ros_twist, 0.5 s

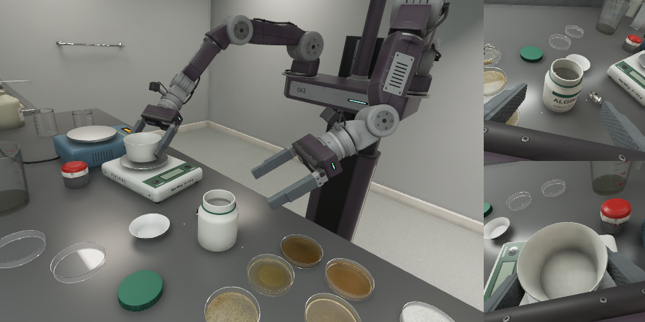R 688 -297 90, 74 27 -61, 34 -94 0, 98. L 636 112 131, 69 -48 -55, -57 -82 0, 110. Camera 1044 394 408, -69 -59 -41, -68 73 8

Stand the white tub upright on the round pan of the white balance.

right_twist: {linear: {x: -0.001, y: 0.000, z: -0.014}, angular: {x: 0.00, y: 0.00, z: 0.00}}
right_gripper: {position: 0.096}
left_twist: {linear: {x: 0.000, y: 0.000, z: 0.001}, angular: {x: 0.00, y: 0.00, z: 0.00}}
left_gripper: {position: 0.110}
